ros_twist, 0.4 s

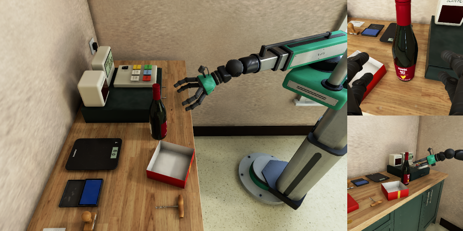R 395 723 220, 47 77 -43, 86 -52 0, 108, tips 18 -62 147, 18 62 147, -18 62 147, -18 -62 147. Camera -72 1272 811, 49 -52 -70, -72 -69 1

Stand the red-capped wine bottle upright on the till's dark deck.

twist: {linear: {x: 0.000, y: 0.000, z: -0.102}, angular: {x: 0.00, y: 0.00, z: 0.00}}
gripper: {position: 0.109}
thumb: {thumb_x: 0.000, thumb_y: 0.000, thumb_z: 0.000}
index: {index_x: 0.000, index_y: 0.000, index_z: 0.000}
middle: {middle_x: 0.000, middle_y: 0.000, middle_z: 0.000}
ring: {ring_x: 0.000, ring_y: 0.000, ring_z: 0.000}
